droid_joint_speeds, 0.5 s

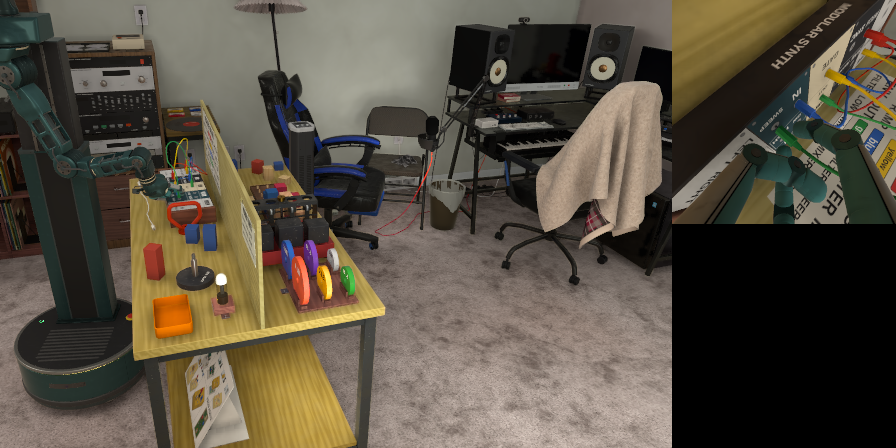R joints -78 16 89 14 -100 -58, 45 473 904, -63 51 -58, -43 40 81, 29, tips 0 29 103, 18 10 153, -18 10 153. Torso joints 744. Base. Camera 2096 829 1792, -89 12 -45, 12 99 3

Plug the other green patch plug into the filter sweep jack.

[-0.01, 0.02, 0.04, 0.00, -0.05, 0.03, 0.80, 0.000, 0.000, 0.005, 0.000, 0.000, 0.000, 0.000, 0.000, 0.000, 0.000, 0.000, 0.000, 0.000]
